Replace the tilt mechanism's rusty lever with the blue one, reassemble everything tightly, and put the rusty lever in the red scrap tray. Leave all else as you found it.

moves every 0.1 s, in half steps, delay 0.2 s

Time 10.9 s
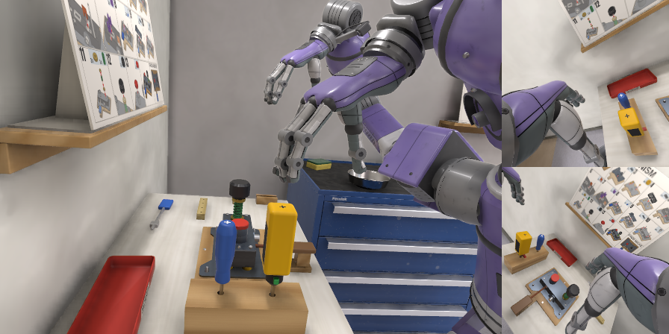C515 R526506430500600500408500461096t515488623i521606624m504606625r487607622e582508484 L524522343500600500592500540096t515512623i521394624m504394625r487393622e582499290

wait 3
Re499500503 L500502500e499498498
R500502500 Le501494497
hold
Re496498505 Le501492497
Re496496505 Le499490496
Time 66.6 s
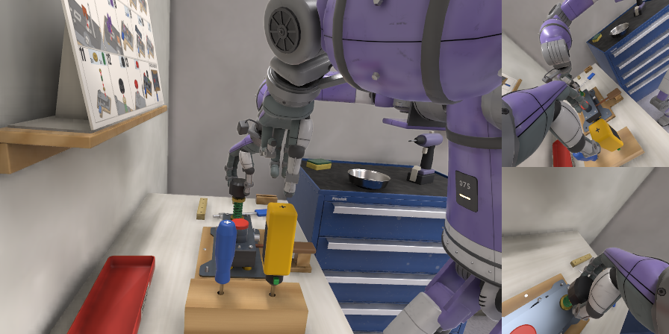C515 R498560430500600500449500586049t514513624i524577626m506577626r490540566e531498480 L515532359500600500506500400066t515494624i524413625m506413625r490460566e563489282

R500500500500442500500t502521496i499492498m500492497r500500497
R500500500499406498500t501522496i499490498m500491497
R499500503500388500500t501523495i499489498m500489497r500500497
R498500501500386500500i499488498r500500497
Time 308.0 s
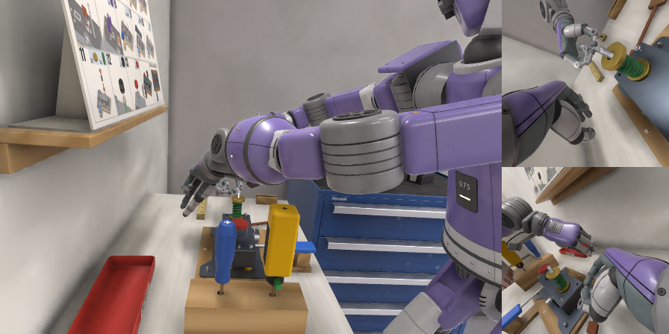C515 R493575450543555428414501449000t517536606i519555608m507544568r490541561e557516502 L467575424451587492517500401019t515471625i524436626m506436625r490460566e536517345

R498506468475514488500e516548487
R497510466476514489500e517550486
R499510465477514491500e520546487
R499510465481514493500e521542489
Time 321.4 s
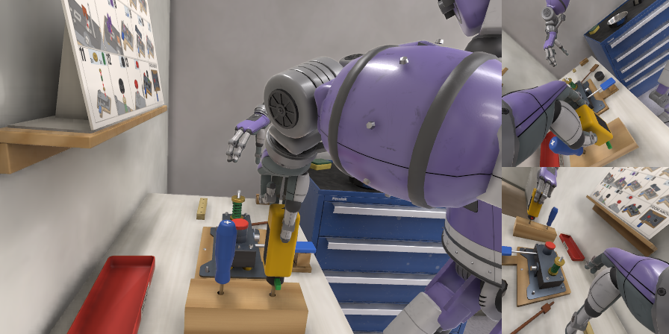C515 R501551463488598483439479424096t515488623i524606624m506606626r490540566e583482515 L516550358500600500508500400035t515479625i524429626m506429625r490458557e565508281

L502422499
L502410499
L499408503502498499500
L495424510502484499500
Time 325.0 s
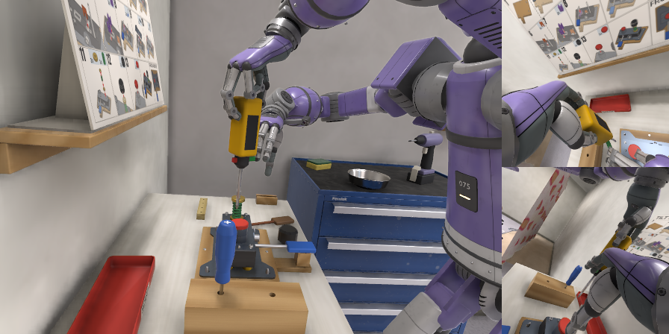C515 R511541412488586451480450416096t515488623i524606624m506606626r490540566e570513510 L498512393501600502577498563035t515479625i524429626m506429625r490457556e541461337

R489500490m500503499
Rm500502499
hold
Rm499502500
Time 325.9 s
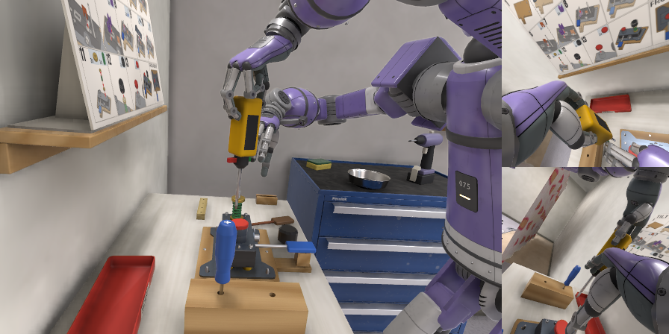C515 R509541411488586451480450416096t515488623i524606624m507606625r490540566e567515508 L498512393501600502577498563035t515480625i524429626m506429625r490457556e541461337

R527506552506506498500t500503501i500493501m500496500 L504500499500516500500
R508512571511514495500t500508501i500488501m500490500 L507504500500532500500
R485518586515522493500t500512501i500485501m501487500 L509506503500546500500
R469520599518526491500t500512500i500487500m500488500 L510506505500558500500
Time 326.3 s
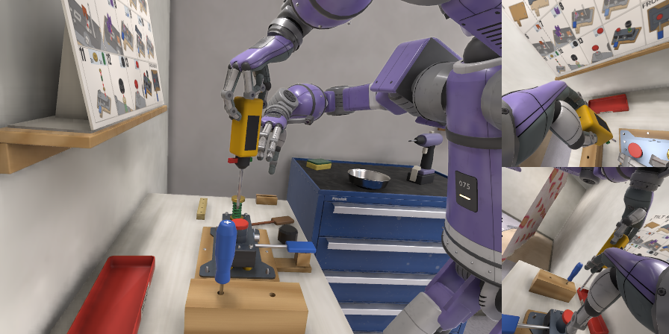C515 R514542419487588454477452415096t515489623i524601625m506605625r490540566e574507513 L499512394501600502582498557035t515480625i524429626m506429625r490457556e541461335

R466522601518528491500t500511500i500495500m500488500 L513508506499564498500e508508447
R467522603518528491500t500506500i500495500m500490500 L513508506501568497500
R468522602518528491500t500506500m500495500 L513508506502568499500
R470520593519526492500t500506500 L513508506502566499500
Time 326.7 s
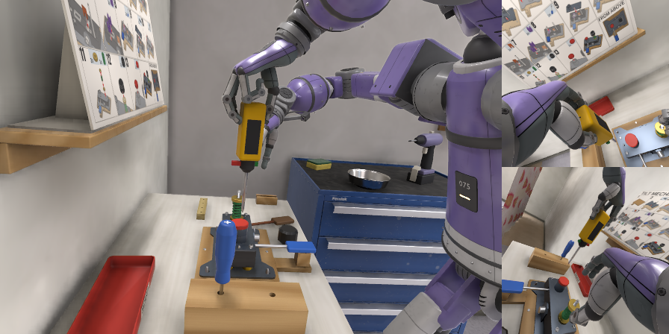C515 R507546440486593467458464417069t515504624i524587625m506589625r490540566e581492515 L501514395502600500599498517035t515480625i524429626m506429625r490457556e542463326

R472520582517522494500t501518499i499492500m500494499r500500498 L512508504500566500500
R479514559513516494500t500503500i500498500m500498500r500500501 L511510502500566500500e508528457
R488508536507510496500t500496500i500501500r500500501 L511514502502564499500e507530462
R495504518503506498500 L512524504502558499500e503534472
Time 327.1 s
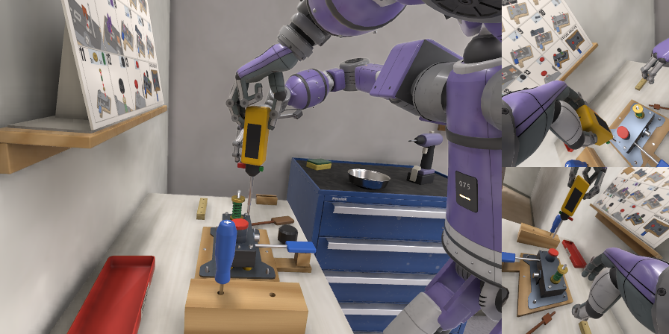C515 R501551459486597481442476422051t515517624i523581626m506583625r490540565e584485515 L504516396503600500595497469035t515480625i524429626m506429625r490457556e543469315

R499502506m500501500 L512536504500546500500
Ri500501500 L509548503500526500500
L504556502
L500546500
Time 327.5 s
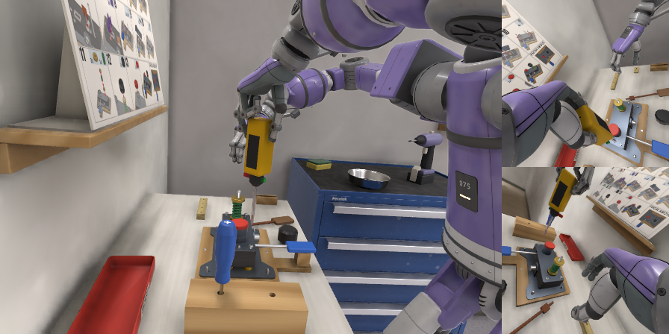C515 R500551463487598483439479424060t515509624i524584626m506584625r490540566e584484515 L506523396503600499577497436035t515480625i524429626m506429625r490457556e543476309

L500530500500500500500t505456481m499521492r500499500
L500514500
hold
hold
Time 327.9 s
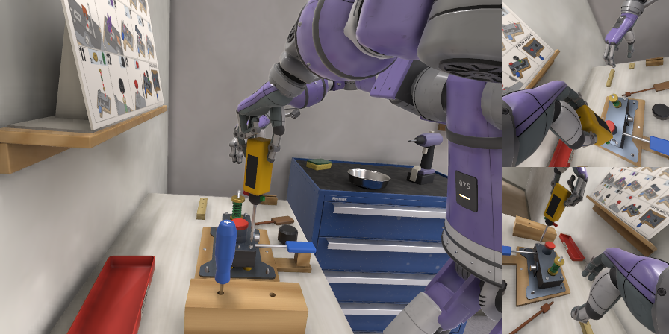C515 R500551463487598484439479424060t515509624i524584626m506584625r490540566e584484515 L506532397503600499576497435035t516479625i524429626m506429625r490457556e542482308

hold
L501498497
hold
L501498497
hold
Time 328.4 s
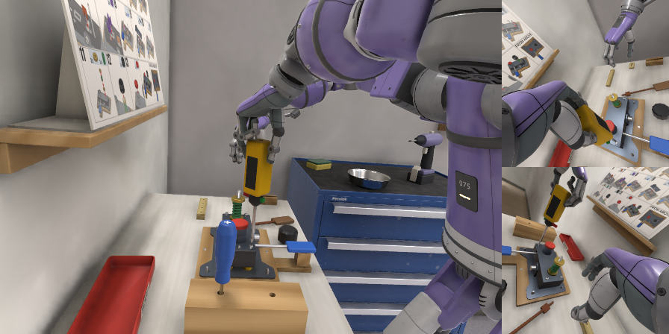C515 R500551463487598484439479424060t515509624i524584626m506584625r490540566e584484515 L506532396503600499576497435035t516479625i524429626m506429625r490457556e542483308

hold
hold
L499498498
hold
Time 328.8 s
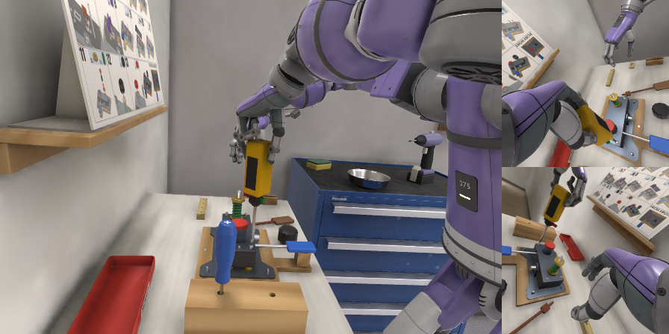C515 R500551463487598484439479424060t515509624i524584626m506584625r490540566e584484515 L506532396503600499576497435035t516479625i524429626m506429625r490457556e543483307

hold
hold
L500500500
L500506500
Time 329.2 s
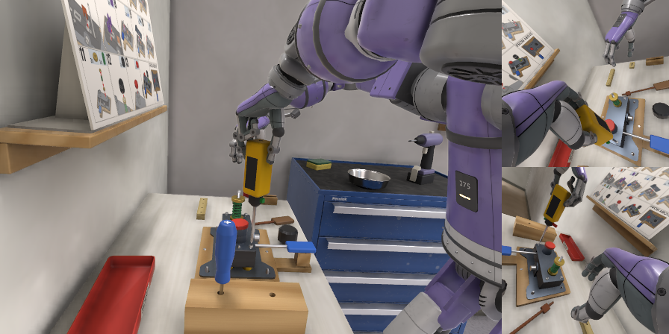C515 R500551463487598484439479424060t515509624i524584626m506584625r490540566e584484515 L506532396503600499576497435035t516479625i524429626m506429625r490457556e543483307

L500512500
L500512500
L500512500
L502514499
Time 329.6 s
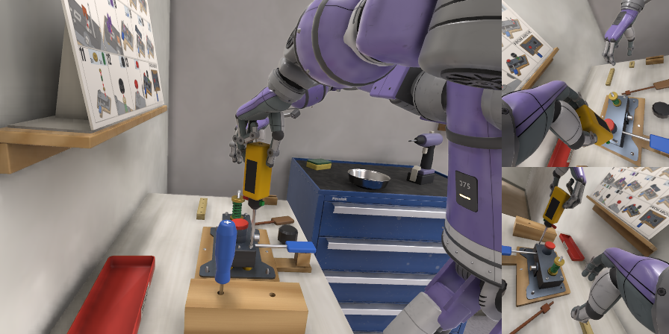C515 R500551463487598484439479424060t515509624i524584626m506584625r490540566e584484515 L506534396503600499576497435035t516479625i524429626m506429625r490457556e543484307

L502516499
hold
hold
hold
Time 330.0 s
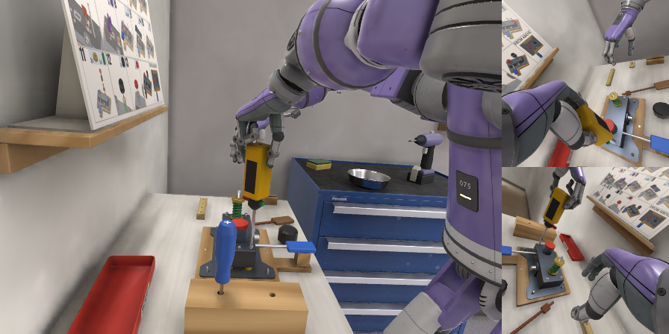C515 R501551463487598484439479424060t515509624i524584626m506584625r490540566e584484515 L506534396502600499576498435035t516479624i524429626m506429625r490457556e543484307

hold
hold
hold
L502512499
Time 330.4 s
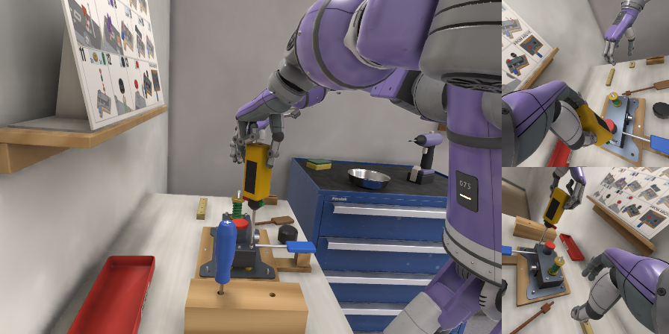C515 R501552463487598484439479424060t515509624i524584626m506584625r490540566e584485515 L506534396502600499576498435035t516479624i524429626m506429625r490457556e542485307

hold
hold
hold
hold
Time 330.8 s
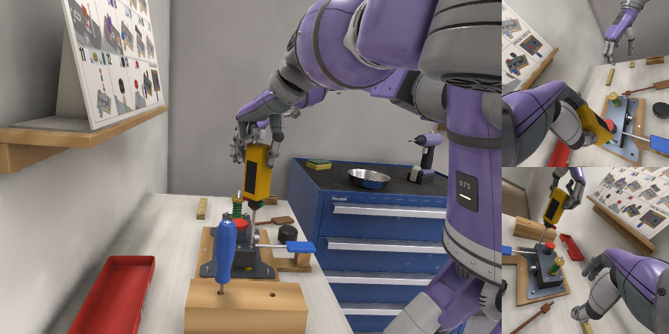C515 R500551463487598484439479424060t515509624i524584626m506584625r490540566e584484515 L506534396502600499576498435035t516479624i524429626m506429625r490457556e542485307

L501512497
L501514497
hold
hold
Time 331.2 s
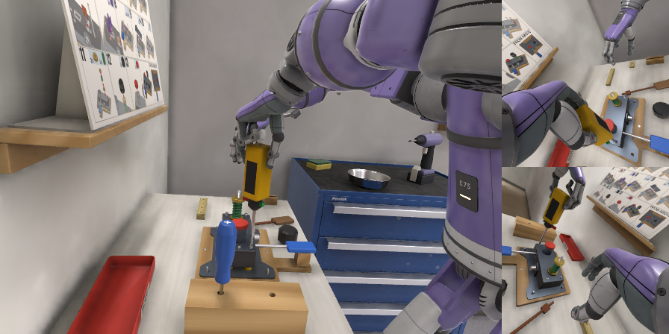C515 R500551463487598484439479424060t515509624i524584626m506584625r490540566e584484515 L506534396502600499576498435035t516479624i524429626m506429625r490457556e542485307

hold
L502514499
hold
hold
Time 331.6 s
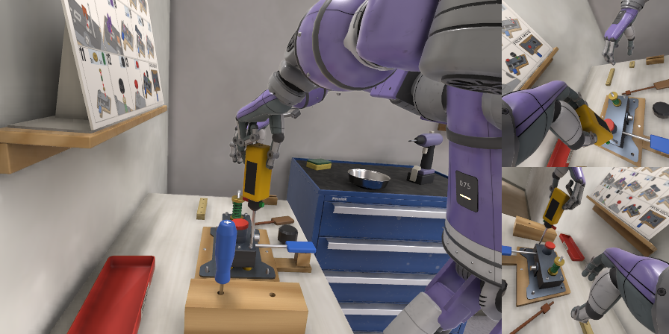C515 R500551463487598484439479424060t515509624i524584626m506584625r490540566e584484515 L506534396502600499576498435035t516479624i524429626m506429625r490457556e543485307

L499516498
hold
hold
L502514499
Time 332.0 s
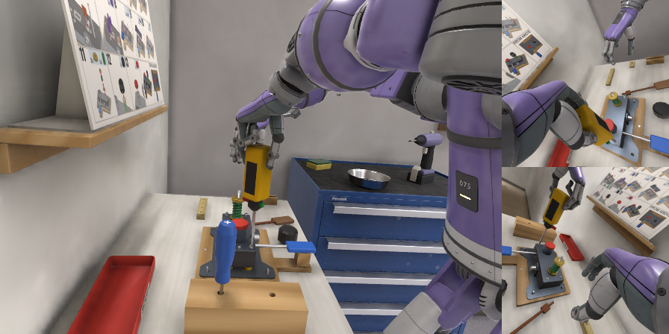C515 R500551463487598484439479424060t515509624i524584626m506584625r490540566e584484515 L506535396502600499576498435035t516479624i524429626m506429625r490457556e542485307

hold
hold
L502514499
hold
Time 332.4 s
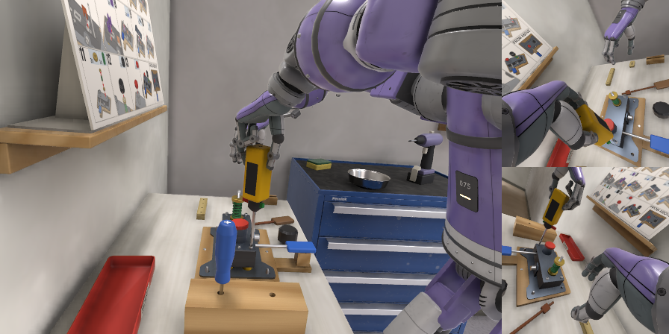C515 R500551463487598484439479424060t515509624i524584626m506584625r490540566e584484515 L506535396502600499576498435035t518479624i523429626m506430625r490457556e542485307

Lt500456481
L502516499
Lt495456481m500517493
hold
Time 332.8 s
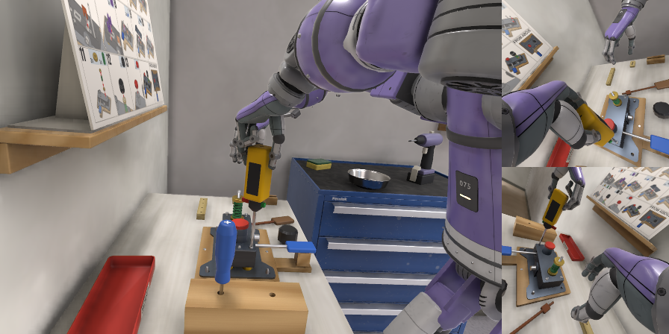C515 R500551463487598484439479424060t515509624i524584626m506584625r490540566e584484515 L506535396502600499576498435034t523480624i523428626m506432625r490457556e542485307

Lt489456481m500515494
hold
Lt484456481i500526491m500513495
hold
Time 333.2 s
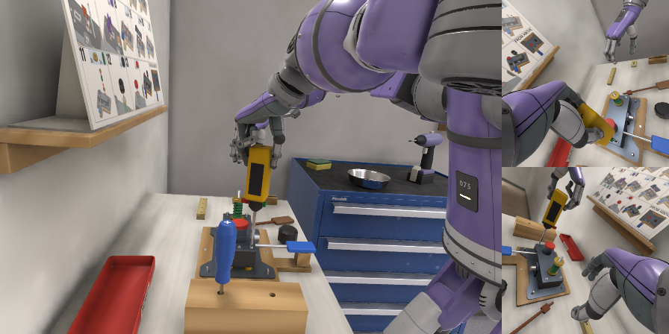C515 R500551463487598484439479424060t515509624i524584626m506584625r490540566e584484515 L506535396502600500577498436033t529479624i521428626m505434624r490457556e542485307

Lt483456481
L503510501
L503500501
L503498501499498498500
L503498501499482498500
L504498499499462498500
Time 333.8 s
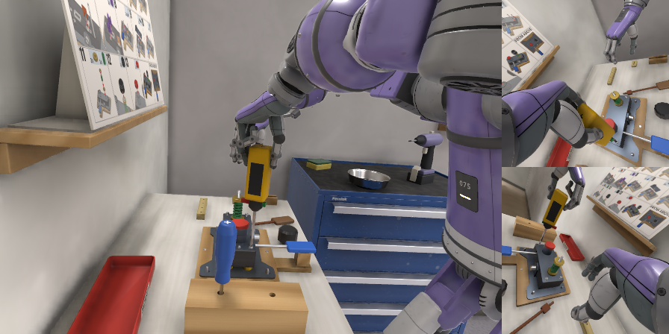C515 R500552463487598484439479424060t515509624i524584626m506584625r490540566e584484515 L506535396503600499577498437033t528479624i521427625m505434624r490457556e542485307

L504498499498442501500t485456481i500526492m501516494
L503498498498432501500e484482541
L502498499500438500500t492457481i498524493m500521492
L502498499500452500500
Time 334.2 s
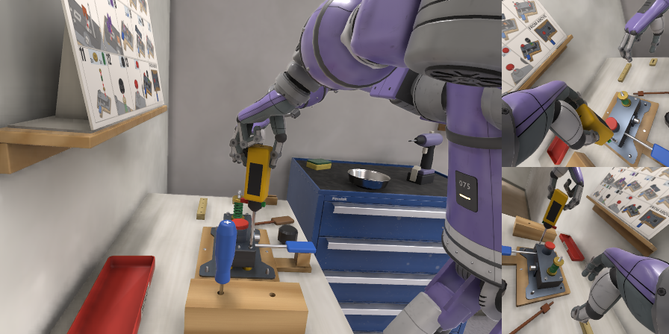C515 R500551463487598484439479424060t515509624i524584626m506584625r490540566e584484515 L506535396503600499592497461035t517479624i524428625m505429626r490457556e541483311

L502498499499468498500t501458483i497520494m499524491e493488526
L502498499499484498500
Lt508459484m498525490
Lt510458483
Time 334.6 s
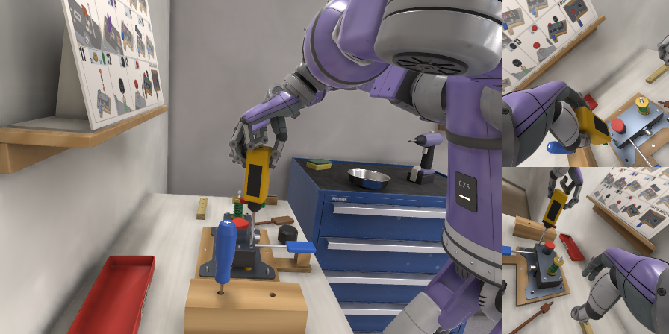C515 R500551463487598484439479424060t515509624i524584626m506584625r490540566e584484515 L506535396502600501600498497034t503478623i526431625m508427626r490457556e538481319

Lt511458483
Lt512458483
L502492499t513458483i495518494
L502482499
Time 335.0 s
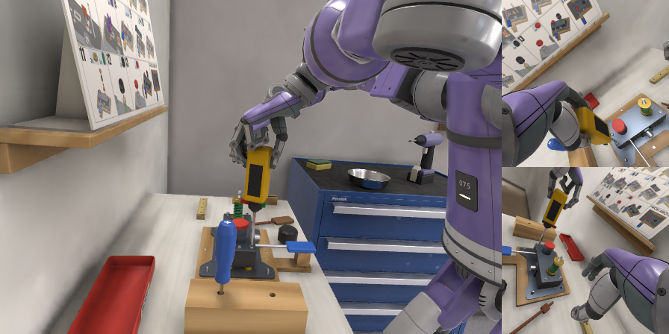C515 R500551463487598484439479424060t515509624i524584626m506584625r490540566e584484515 L506535396502600500600498500033t504478623i527432625m509427626r490457556e538480320

L502470499t513457482
L500466500t514457482i496519493
L498472501499502498500
L494486499499506498500t513456482i496521493m496524490
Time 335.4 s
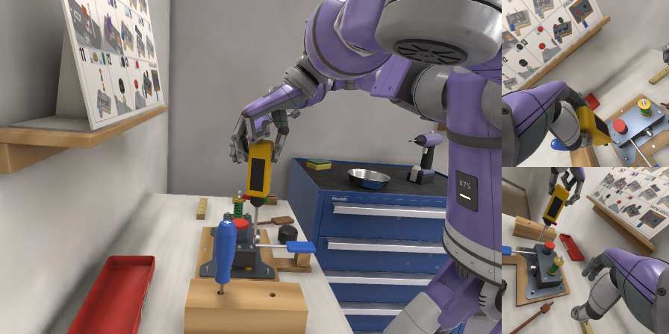C515 R500551463487598484439479424060t515509624i524584626m506584625r490540566e584484515 L507531395502600500600498500034t507479624i525431625m509428626r490457556e538479320

L492494495500512500500
L488496493501520502500
L486498493501526502500
L481498493501532502500i498524492m500521491e510504472
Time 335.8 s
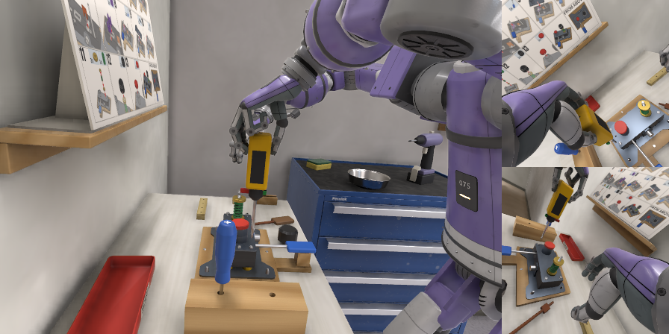C515 R500551463487598484439479424060t515509624i524584626m506584625r490540566e584484515 L505528395503600500600497493035t516480624i524429626m505429625r490457556e539477318

L478498493500536500500
L480498494500536500500
L480498499500534500500
L478500503500534500500
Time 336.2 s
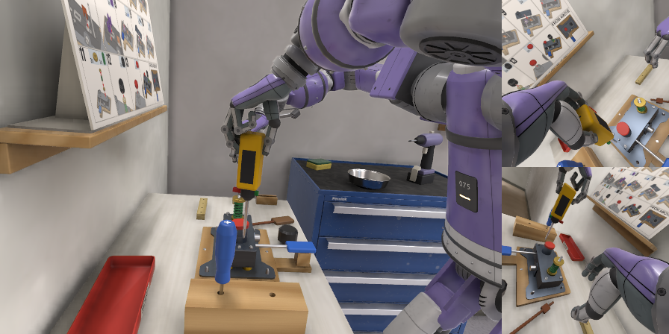C515 R500551463487598484439479424060t515509624i524584626m506584625r490540566e584484515 L502528394502600499595498470035t517480624i525429626m506430625r490457556e541479313

L478502507499536498500
L478502510498536497500
L482502509501532497500
L488504508501524497500
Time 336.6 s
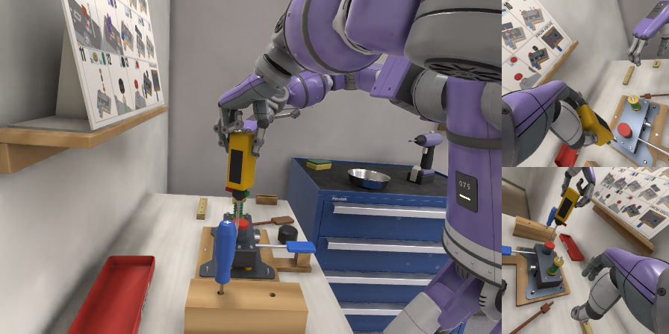C515 R500551463487598484439479424060t515509624i524584626m506584625r490540566e584484515 L497529394503600498585497447035t517480624i525429626m506429625r490457556e541482310

L492508505499516498500
L495514503
L498514501500502500500
L500508500
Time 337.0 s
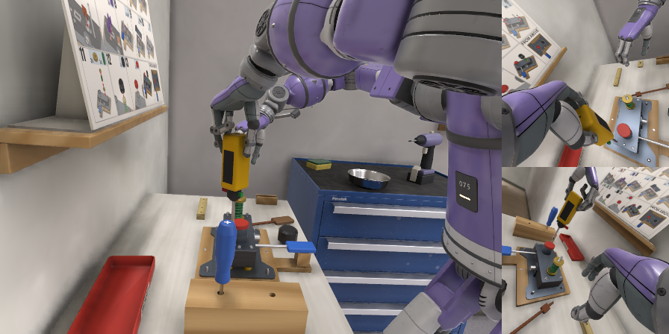C515 R500551463487598484439479424060t515509624i524584626m506584625r490540566e584484515 L494530396504600497575495434035t517480624i525429626m506429625r490457556e540485312

hold
hold
hold
L496498501
L491498501e499494503
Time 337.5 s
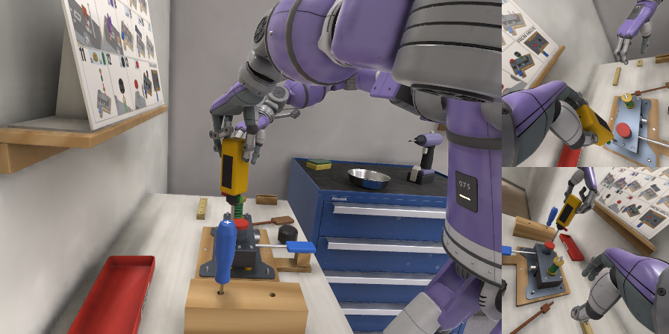C515 R500551463487598484439479424060t515509624i524584626m506584625r490540566e584484515 L494532396504600497575495434035t517480624i525429626m506429625r490457556e540486312

Le499494503
L497496499
hold
hold
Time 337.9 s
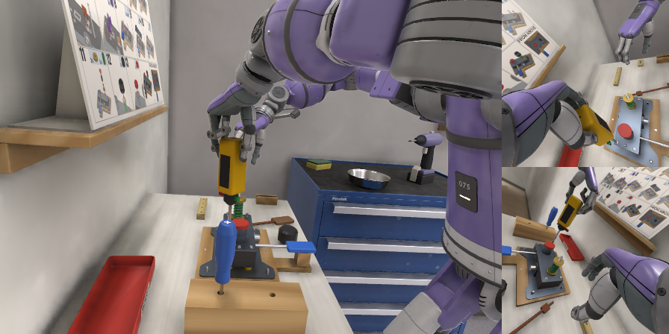C515 R500551463487598484439479424060t515509624i524584626m506584625r490540566e584484515 L493532396504600497575495434035t517480624i525429626m506429625r490457556e540486312

L498498501
hold
L498498501
hold
hold
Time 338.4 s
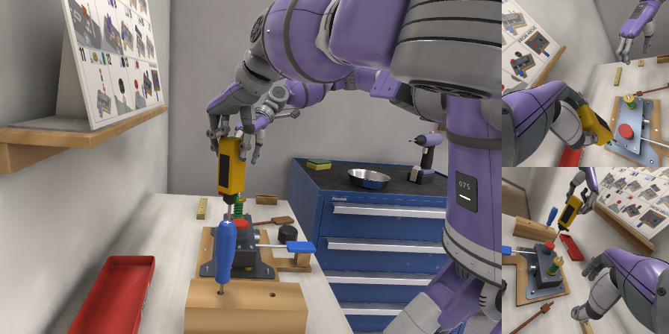C515 R500551463487598484439479424060t515509624i524584626m506584625r490540566e584484515 L493532396504600497575495434035t517480624i525429626m506429625r490457556e540486312

hold
L500500500
L500504500
L502510499
L502512499
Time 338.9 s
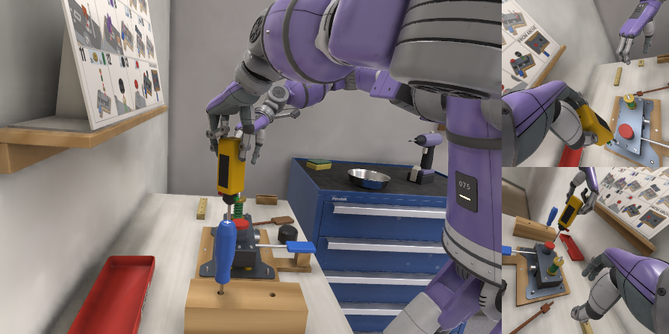C515 R500551463487598484439479424060t515509624i524584626m506584625r490540566e584484515 L493532396504600497575495434035t517480624i525429626m506429625r490457556e540486313

L502512499
L500514500
L500516500
hold
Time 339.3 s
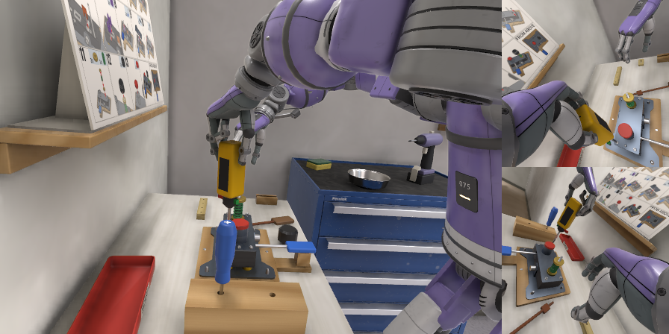C515 R500551463487598484439479424060t515509624i524584626m506584625r490540566e584484515 L493534396504600497575496434035t517480624i525429626m506430625r490457556e540487312

L501516497t504456481m499520492
hold
hold
hold
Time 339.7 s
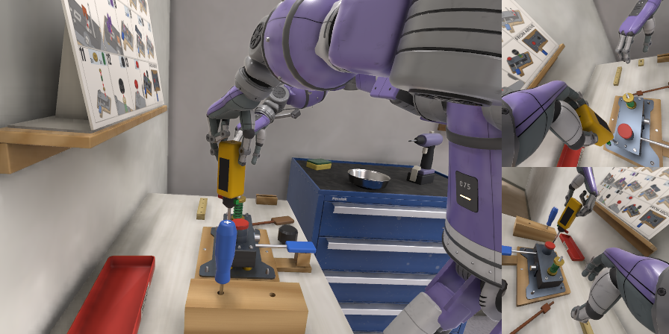C515 R501551463487598484439479424060t515509624i524584626m506584625r490540566e584485515 L493534396503600498575496434035t517480624i525429626m506430625r490457556e540487312

hold
hold
hold
hold
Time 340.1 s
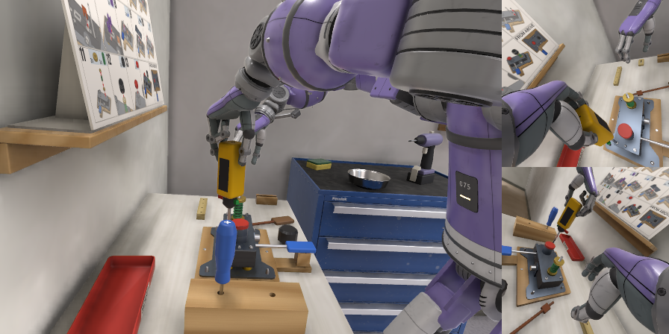C515 R501551463487598484439479424060t515509624i524584626m506584625r490540566e584485515 L493534396503600498575496434035t517480624i525429626m506430625r490457556e540487312

hold
L501516497
hold
hold
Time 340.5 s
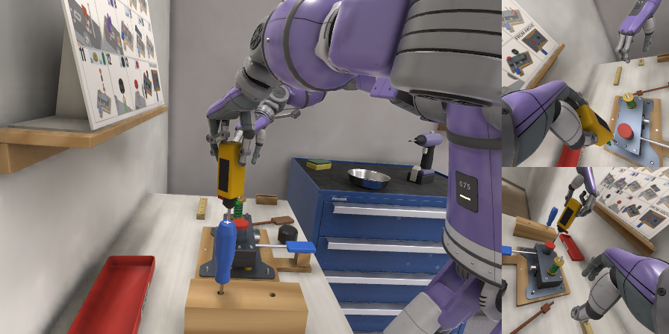C515 R500551463487598484439479424060t515509624i524584626m506584625r490540566e584484515 L493534396503600498575496434035t517480624i525429626m506430625r490457556e540488312

hold
hold
hold
L501516497
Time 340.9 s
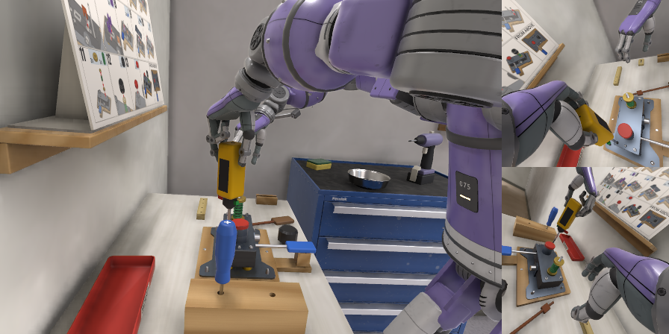C515 R500551463487598484439479424060t515509624i524584626m506584625r490540566e584484515 L493535396503600498575496434035t517480624i525429626m506430625r490457556e540488312

hold
hold
L502516499
hold
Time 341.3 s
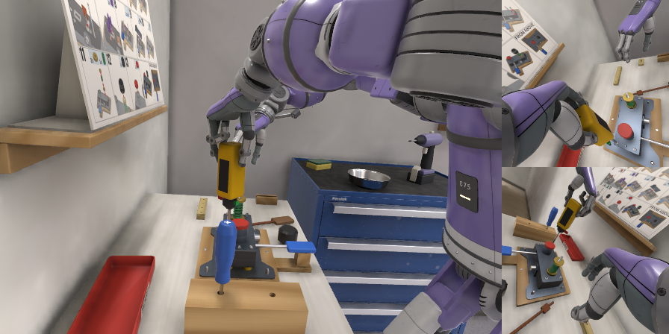C515 R501551463487598484439479424060t515509624i524584626m506584625r490540566e584484515 L493535396503600498575496434035t517480624i525429626m506430625r490457556e540488312

hold
L501516497
hold
hold
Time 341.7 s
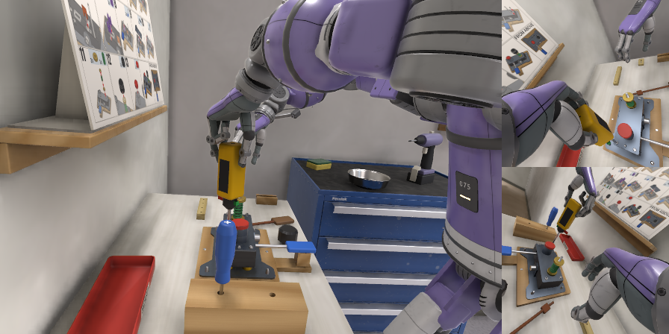C515 R501551463487598484439479424060t515509624i524584626m506584625r490540566e584484515 L493535396503600498575496434035t517480624i525429626m506430625r490457556e540488312

Lt501455481i496524492
L500516500
Lt495455481i497525492m500516494
hold
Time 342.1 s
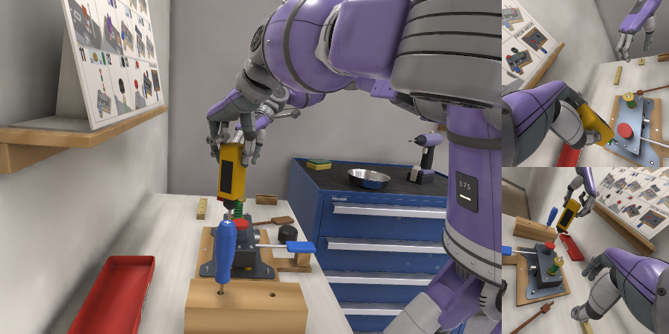C515 R500551463487598484439479424060t515509624i524584626m506584625r490540566e584484515 L493535396503600498576496435034t524480624i524429626m506433624r490457556e540488312

Lt488455481m501512495
hold
Lt484455481m500511496
hold
L503510501t483455481
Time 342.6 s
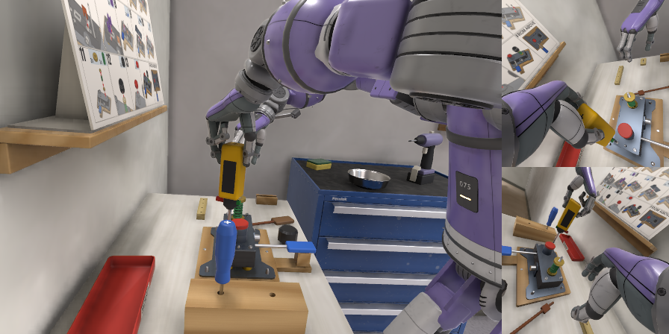C515 R500551463487598484439479424060t515509624i524584626m506584625r490540566e584484515 L492535396503600498577496436033t529480624i522429625m506435624r490457556e540488312

L502502499
L502498499499496498500
L502498499500482500500
L502500496500460500500
L501500494499440498500t485455481m501514494
